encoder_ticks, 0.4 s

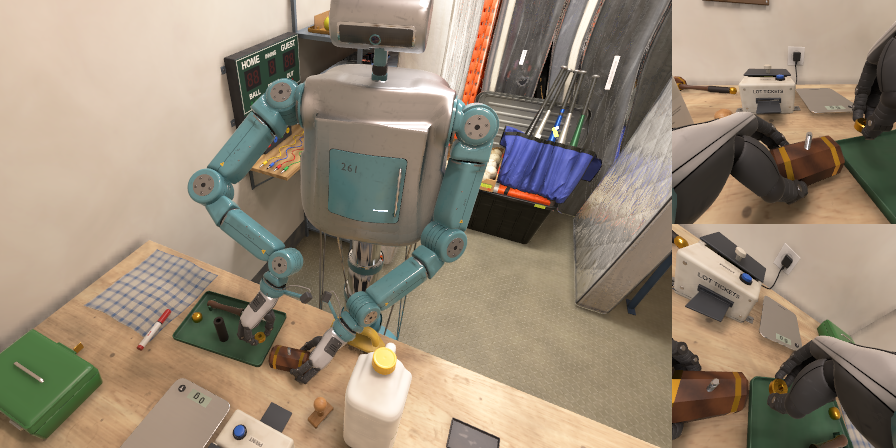R joints 52 33 -92 98 18 -87 115, 432 -191 991, 0 0 -100, 80 -60 0, 20, tips 15 29 124, 21 64 125, 4 64 125. L joints 18 1 -48 62 9 -21 63, 441 -83 933, 2 -67 -74, -100 -3 0, 50, tips 16 -12 124, 21 -78 125, 5 -78 126. Torso joints 550. Base. Camera 910 142 1829, -74 -20 -64, -27 96 1
2640,2423,1002,3164,2258,1057,3354,20,15,29,124,21,64,125,4,64,125,2257,2061,1506,2759,2150,1813,2761,50,16,-12,124,21,-78,125,5,-78,126,550,0,0,2048

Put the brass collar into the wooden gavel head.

2693,2356,984,3181,2275,1064,3254,5,16,42,121,20,56,123,4,60,124,2259,2060,1505,2749,2152,1819,2760,36,16,-28,122,21,-68,124,4,-72,124,551,0,0,2048
